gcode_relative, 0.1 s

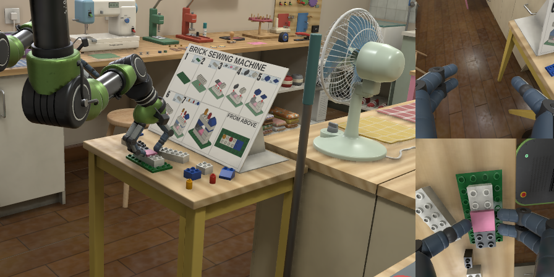R 456 -1 808, -1 0 -100, -100 1 1, 33, tips 0 -26 129, 12 25 131, -12 25 131. L 538 420 905, 74 -14 -66, -29 -95 -13, 79, tips 0 49 145, 12 -48 146, -12 -48 146. Base. Camera -342 -1149 1323, 62 72 -32, 77 -64 6

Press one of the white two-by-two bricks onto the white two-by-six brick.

T1 G91 G1 X0.1 Y0.1 Z4.7 A0.0 B0.0 C0.0 S31.5
T2 G91 G1 X0.7 Y-13.2 Z0.0 A-0.1 B0.2 C0.6 S56.2
T2 M100 (thumb) 0.0 -3.0 -4.1
T2 M100 (index) 0.0 3.6 -4.4
T2 M100 (middle) 0.0 3.6 -4.4
